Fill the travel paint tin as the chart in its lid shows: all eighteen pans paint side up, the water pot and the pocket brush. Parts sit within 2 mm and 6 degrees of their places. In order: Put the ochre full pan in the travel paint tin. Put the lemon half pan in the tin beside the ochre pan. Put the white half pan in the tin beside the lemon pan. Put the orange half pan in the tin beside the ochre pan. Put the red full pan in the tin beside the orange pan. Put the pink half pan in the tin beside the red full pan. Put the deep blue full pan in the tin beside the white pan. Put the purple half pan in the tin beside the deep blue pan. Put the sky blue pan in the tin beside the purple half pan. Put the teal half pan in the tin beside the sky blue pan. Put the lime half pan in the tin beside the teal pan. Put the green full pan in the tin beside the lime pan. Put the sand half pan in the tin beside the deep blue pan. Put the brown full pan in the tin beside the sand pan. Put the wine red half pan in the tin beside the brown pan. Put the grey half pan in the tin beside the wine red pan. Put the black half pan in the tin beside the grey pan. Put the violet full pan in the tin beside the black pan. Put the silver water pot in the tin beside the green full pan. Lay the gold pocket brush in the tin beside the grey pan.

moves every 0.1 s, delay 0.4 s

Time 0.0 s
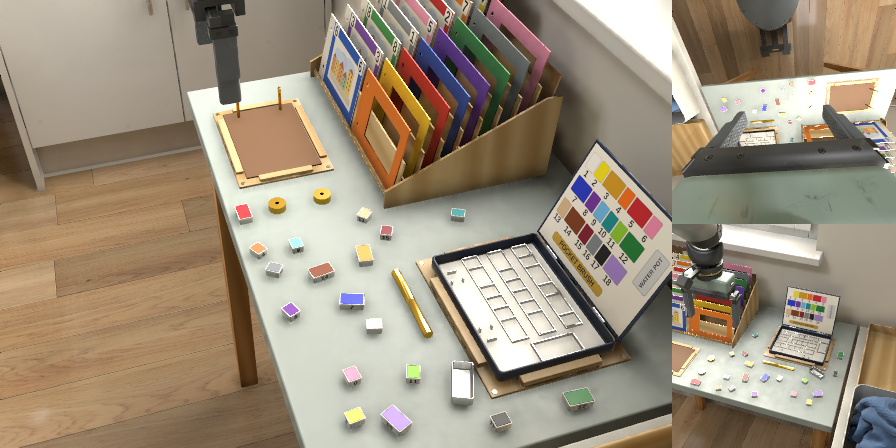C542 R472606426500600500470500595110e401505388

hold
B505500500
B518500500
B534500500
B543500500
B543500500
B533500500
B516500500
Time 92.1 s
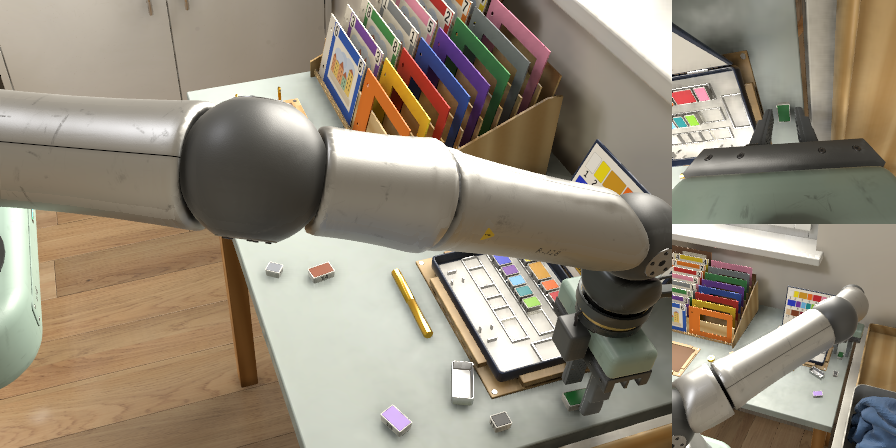C542 R567679377500600500524500403031e488583354

hold
hold
hold
hold
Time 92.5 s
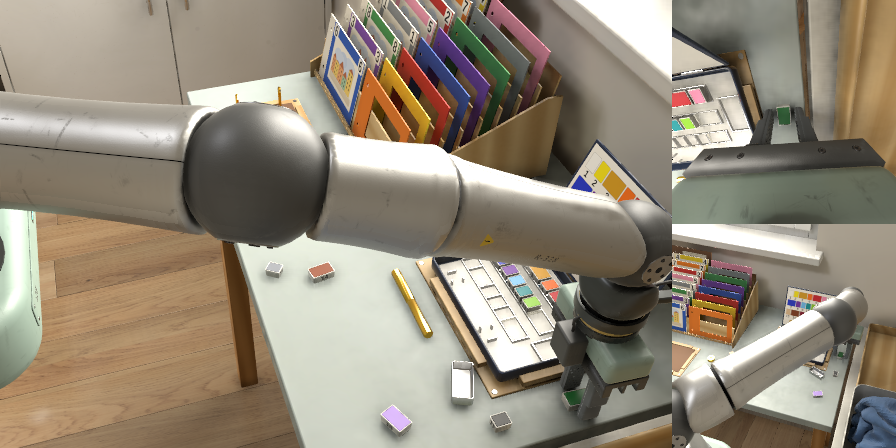C542 R567679377500600500524500403031e488583354

hold
R500493500500502500500
R500486500500504500500
R499481502500510500500
R498480505500515500500
R499484508500518500500
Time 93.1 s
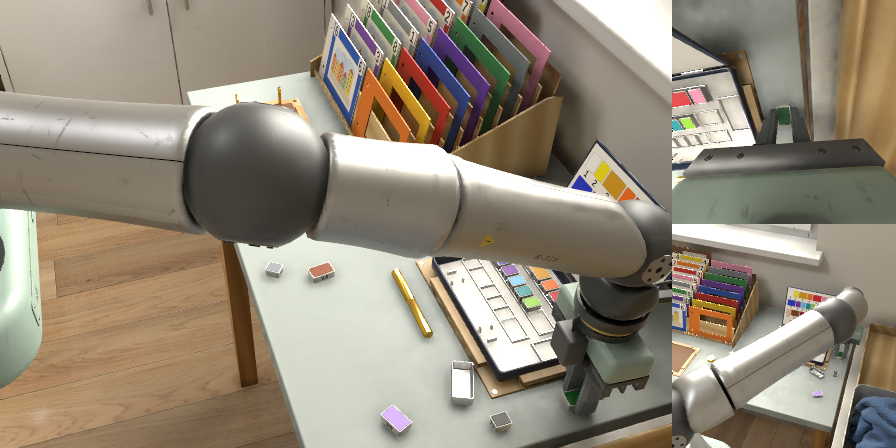C542 R567679377500600500524500403019e488583354

R498491512500519500500
R497497514500519500500
R497499515500519500500
R498500515500519500500
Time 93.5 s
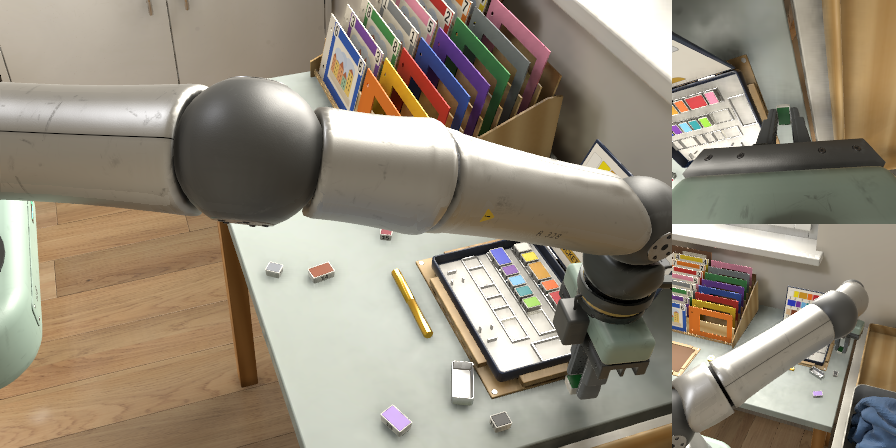C542 R567671378500600500506500400019e487576355

R497501515500520500500
R497500515500520500500
R497500515500519500500
R497500515500519500500e501498507
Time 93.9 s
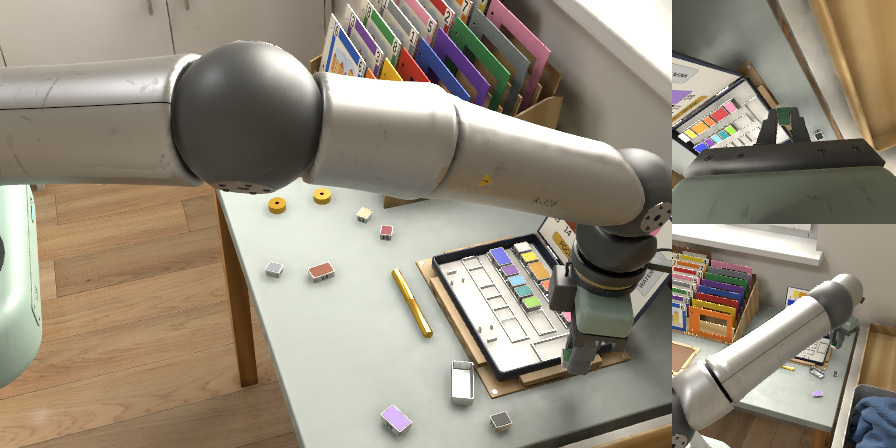C542 R566669384500600500477500403019e488573359

R497500515500519500500e501498508
R497500515500519500500
R497500515500519500500
R497500514500519500500
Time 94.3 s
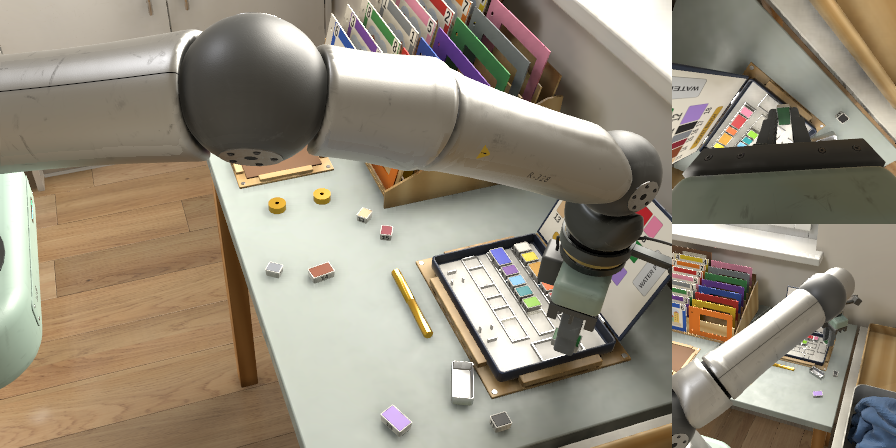C542 R564670392500600500446500416019e488571363

R498499514500519500500
R498500513500519500500
R498502510500519500500
R498505507500518501500
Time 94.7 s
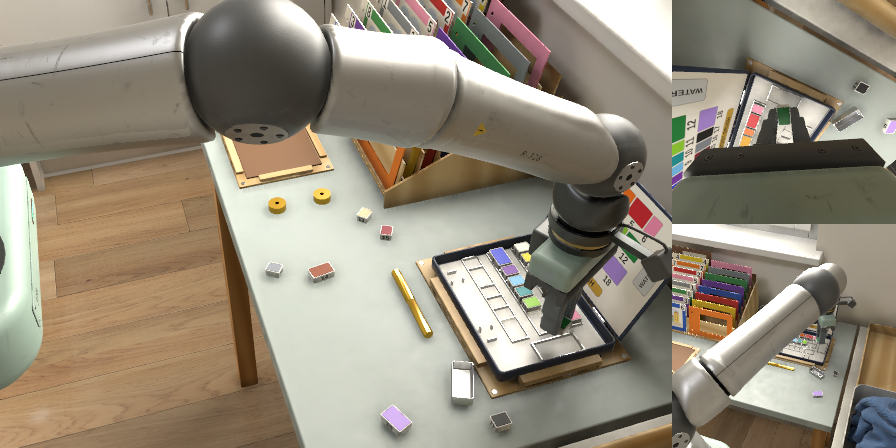C542 R563670397500600500426500432019e488569368

R499507504500516500500
R500509502500511500500
R500508501500505500500
R500506500
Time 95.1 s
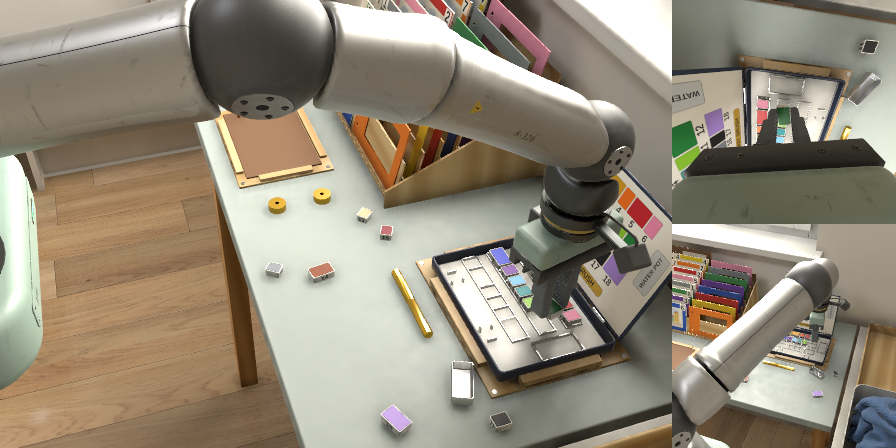C542 R562670403500600500409500459019e489568373

R500503499
R500501500500500500500
hold
R500500500
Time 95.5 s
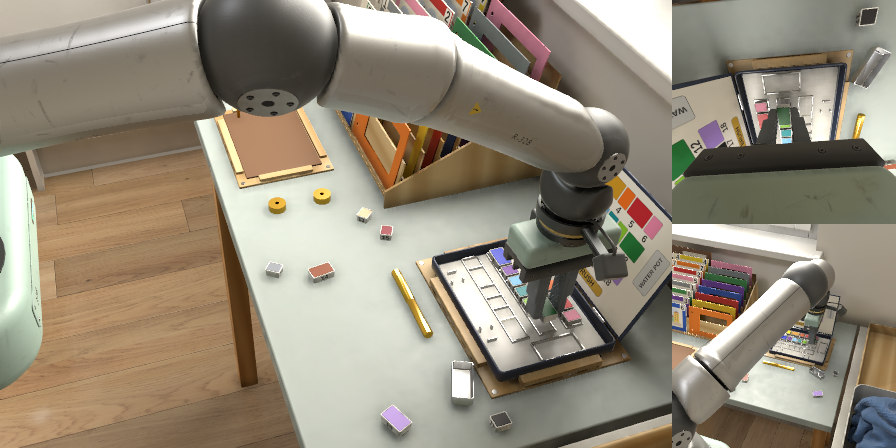C542 R562674403500600500405500469019e490570374

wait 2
R500503499
R500506499
R500508499
R500507500
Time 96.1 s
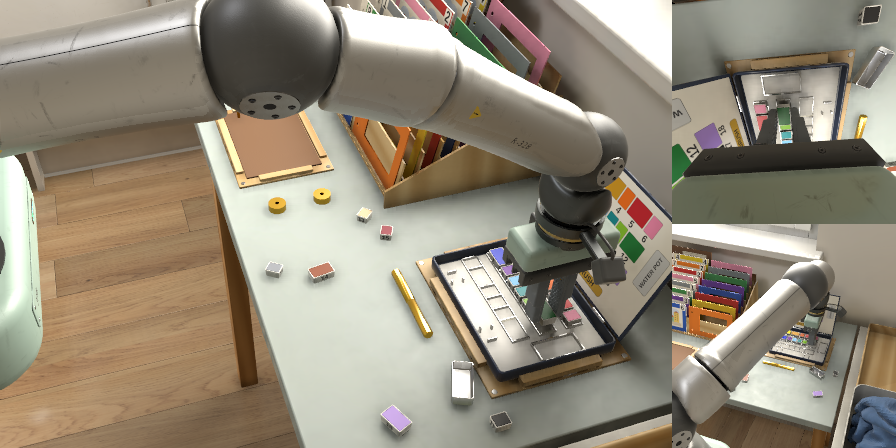C542 R562674403500600500405500469019e490570374

R500504500
hold
hold
R500500500500500500504
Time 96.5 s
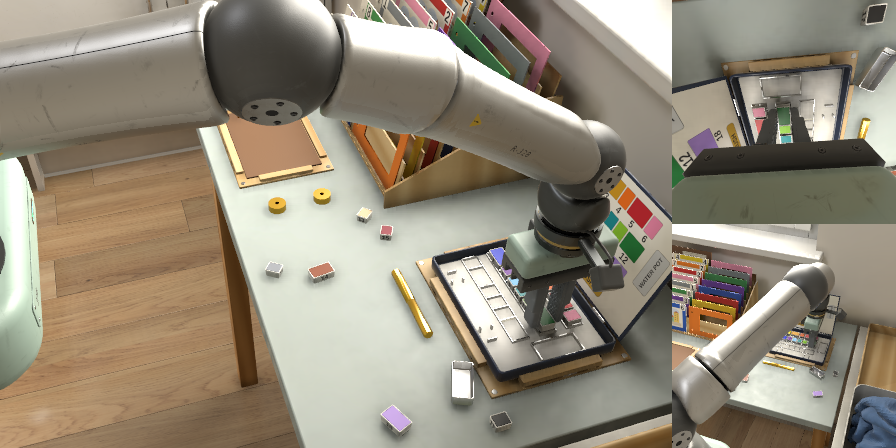C542 R562677403500600500405500469019e490572374

hold
hold
hold
R500497500
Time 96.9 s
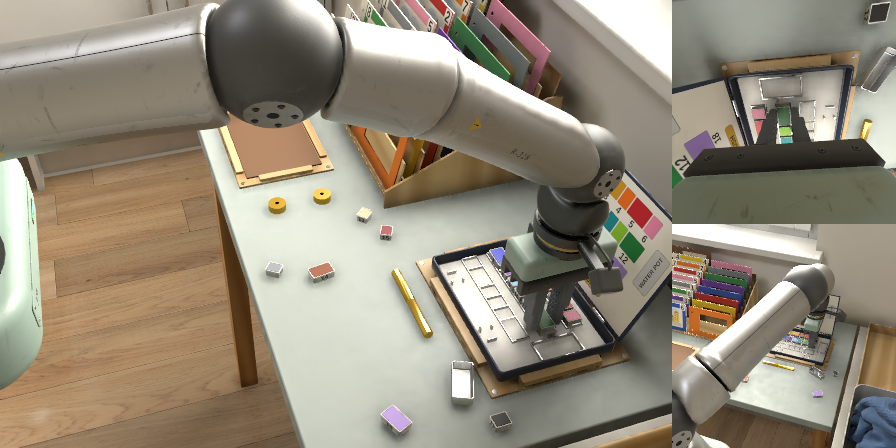C542 R562677403500600500405500469023e490572374

R500491500
R498485502500498500500
R494483506500495500500
R487486513499492499508
R479493520498489499500
R472498527498488499500
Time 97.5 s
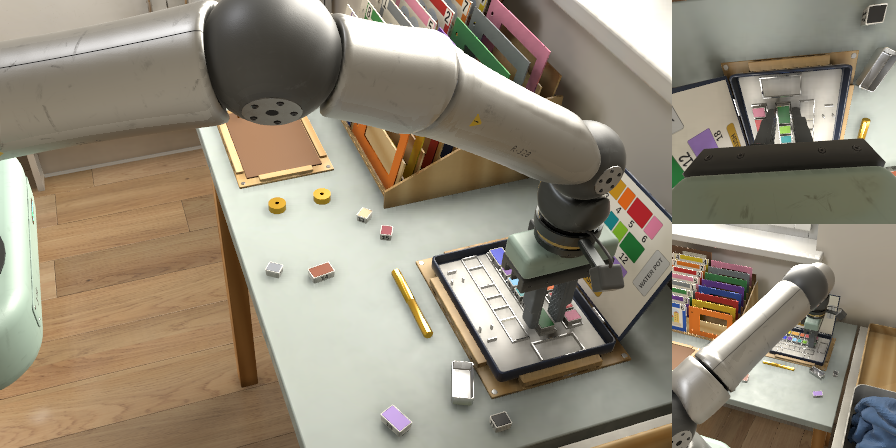C542 R562674403500600500405500468023e489569374

R468500531498488499500e494482510
R465500534498488500500
R465500534499488500500
R465500534499488499500
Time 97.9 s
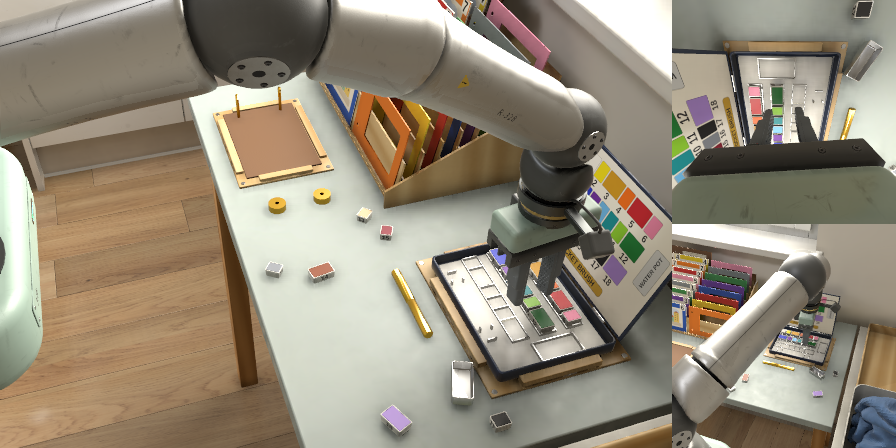C542 R555670410501600498410500456031e487561377

R465500533498488499500
R464500534498488499500
R465500534499488499500
R466500533499488499500
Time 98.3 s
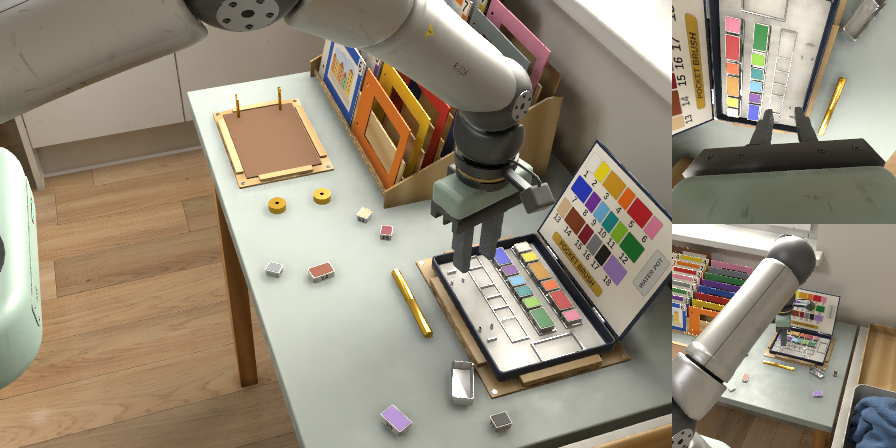C542 R538670426504600496421500439031e484553383

R467500532499488499500
R471501528499488499500
R477504523499488499500
R485507516499489499500
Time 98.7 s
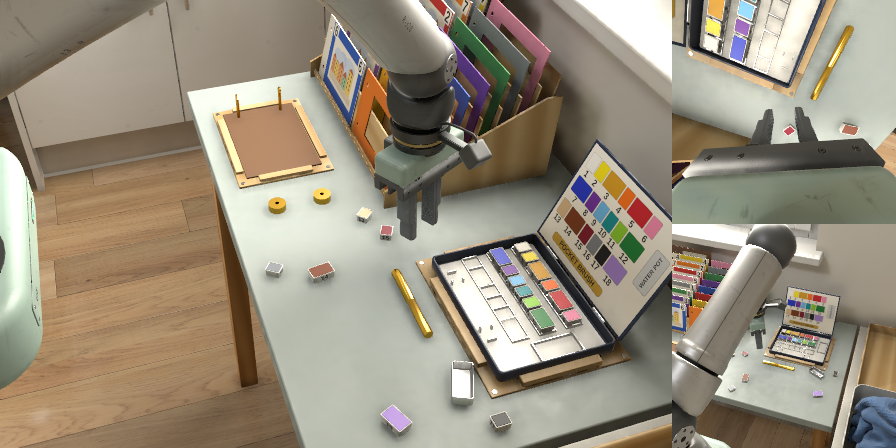C542 R524670439506600494432500427031e480547394

R491508510499491499500
R495507505500494499500
R498505502
hold
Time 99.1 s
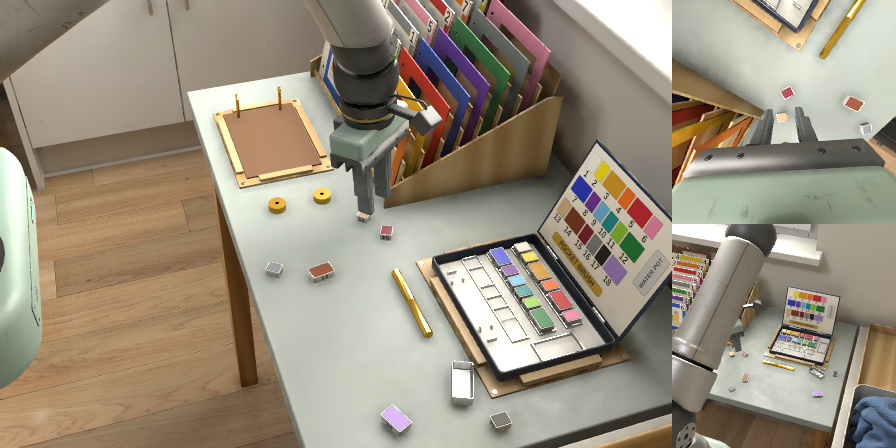C542 R513671451509599494447500415031e478546402

R500501499
hold
hold
hold
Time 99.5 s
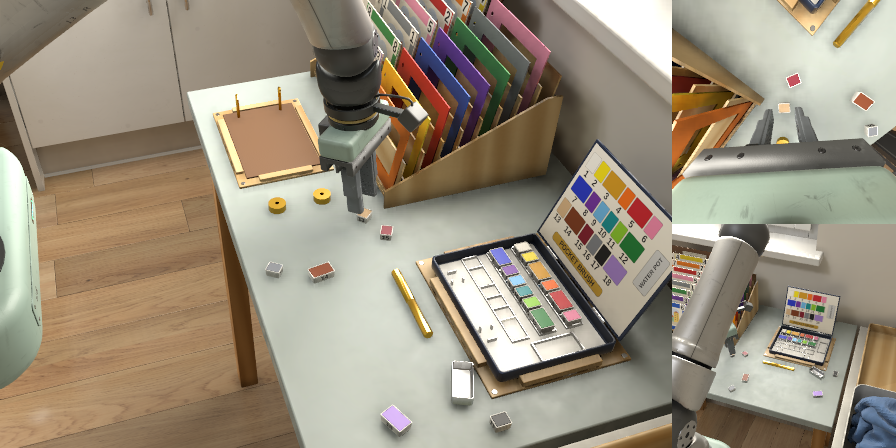C542 R511674453511599494453500412031e478547404

R500506500
R500511500
R500511500
R500508500
R500505500
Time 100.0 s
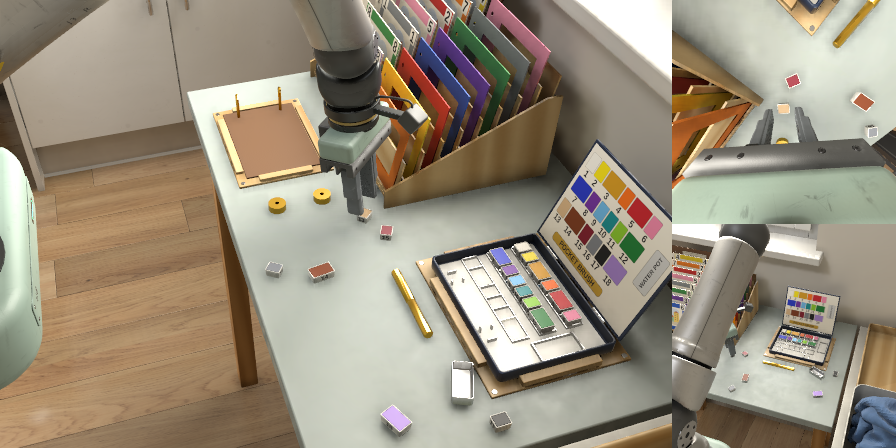C542 R511674452511599494453500412031e478547404

R500503500
hold
hold
R500500500500500500486
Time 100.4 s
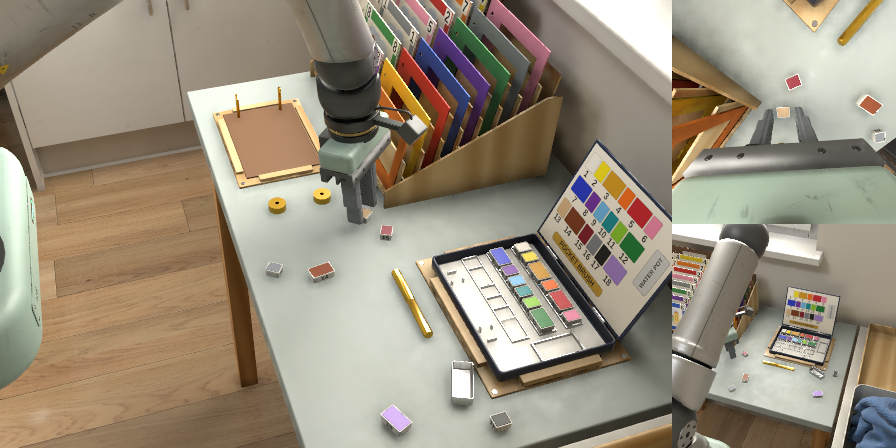C542 R511679452511599494453500412031e479550405

hold
hold
hold
hold
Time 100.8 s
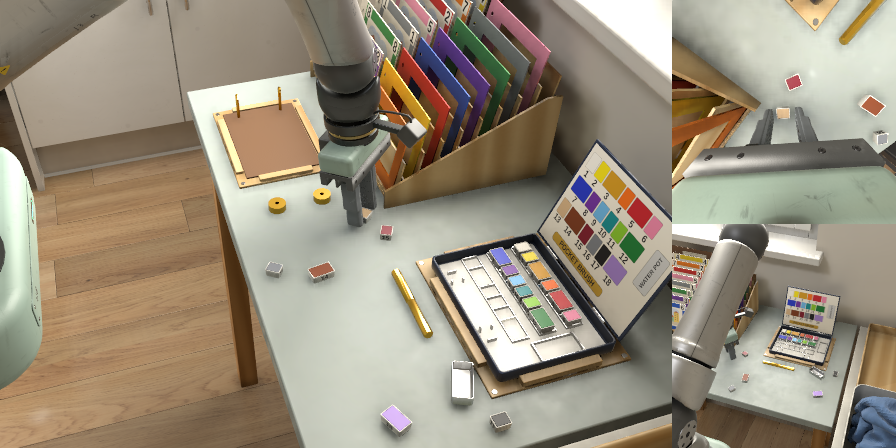C542 R511679452511599494453500412031e479550405

hold
R500493500500502500500
R501486499500504500500
R504481494500508500500e496490490
R509480488500513500500
R517485480500515500500
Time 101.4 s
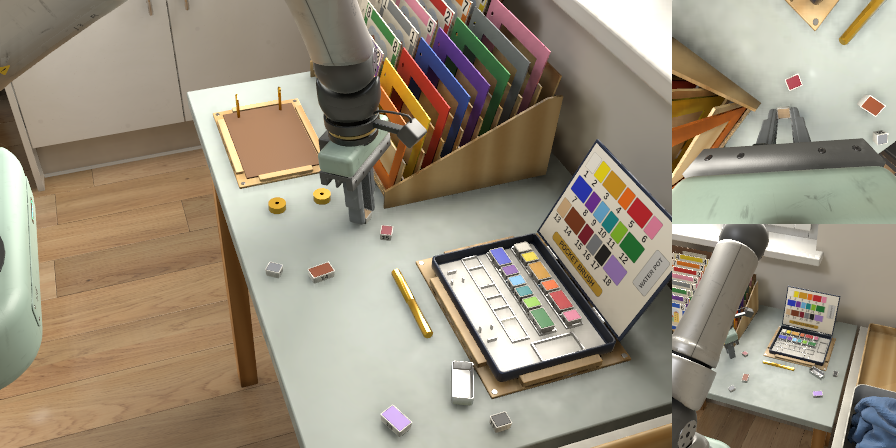C542 R511679452511599494452500412019e479549405

R526492474500516500500
R532497470500517500500
R535500471500516500500
R538500474500516500500
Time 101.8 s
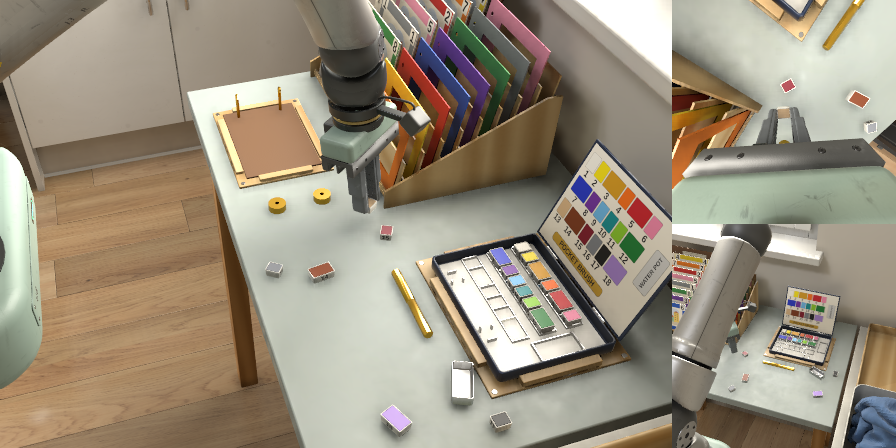C542 R514671449510599493440500420019e477545400

R540500477500516500500
R536500483500516500500
R530501488499516500500
R521504493499515500500
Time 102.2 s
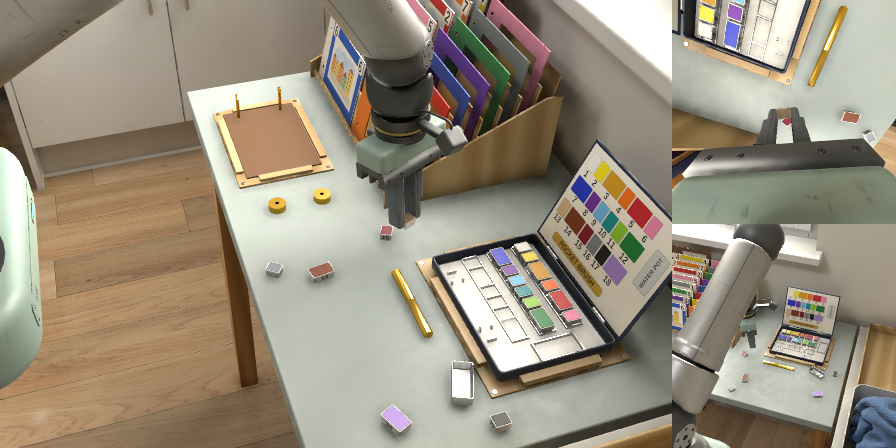C542 R528669436508599491422500437019e481549393

R513508496500514500500
R506509498500509499500
R502507500500504499500
R499505500
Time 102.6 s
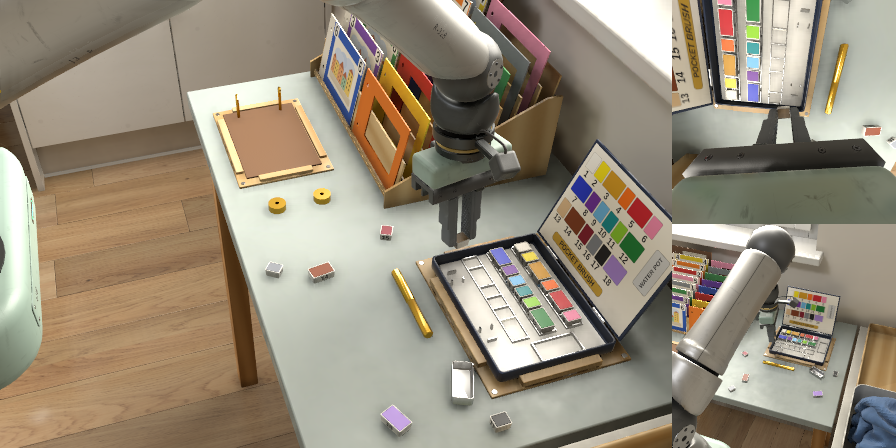C542 R543670429504599488408499461019e485556393

R500504500
hold
hold
hold
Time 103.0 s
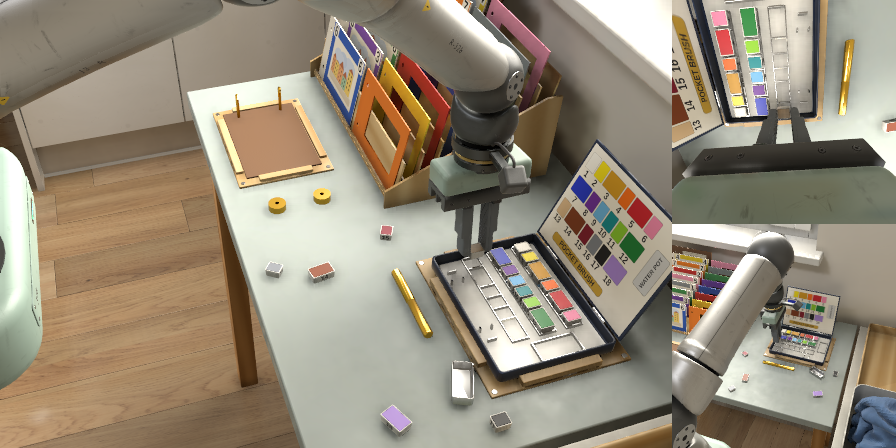C542 R545673429504599488405500469019e486559394

R500503500
R500506500500501500500
R500507500
R500507500
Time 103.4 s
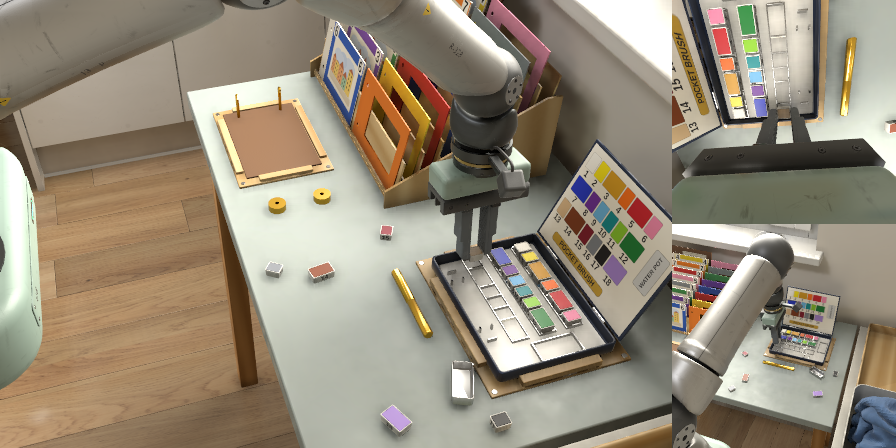C542 R545674429504599488405500469019e486559394

hold
hold
hold
R500500500500500500504
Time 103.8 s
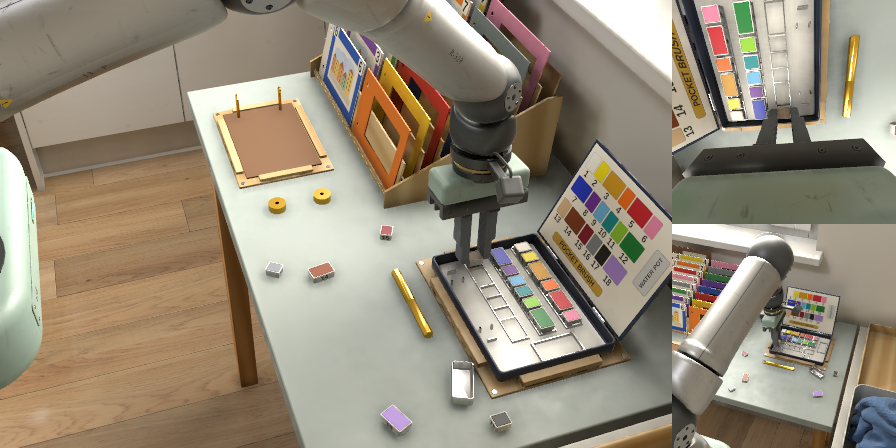C542 R545677429504599488405500470019e487561394

hold
hold
hold
R500497500
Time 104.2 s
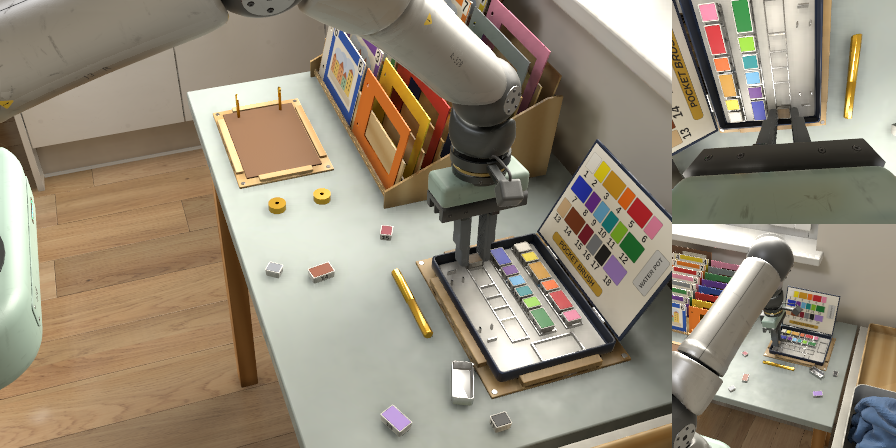C542 R545677429504599488405500470023e487561394

R500491500
R498486500500503500500
R495483500501508501500
R490487499502512501508
R484494498501516500500e494488496
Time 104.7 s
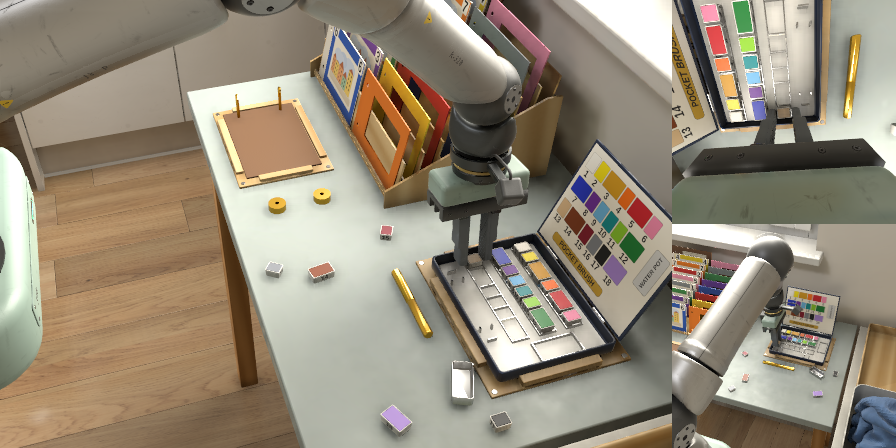C542 R545675429504599488405500470023e486560394

R480499498501518500500e494488498
R477500498502518500500
R475500498502518500500
R474500499501518500500
